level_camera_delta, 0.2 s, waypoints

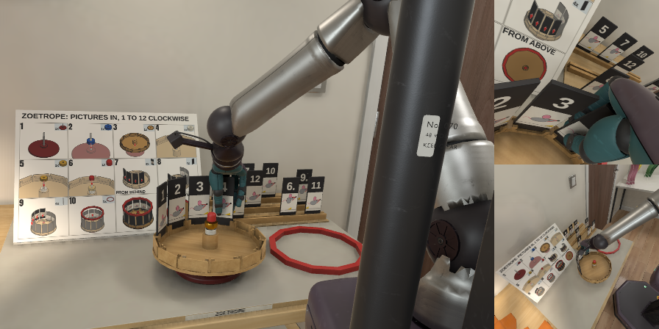R -35 354 929, 1 100 2, 2 -2 100, 0, tips 15 37 125, 21 53 126, 4 52 125, -13 48 122, -28 49 110. Base. Camera 460, 2 26 97, 100 -8 0

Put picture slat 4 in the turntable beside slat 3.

R498500500500498500499t500509497i500493498m500500500r501497499l500501500 B500500500
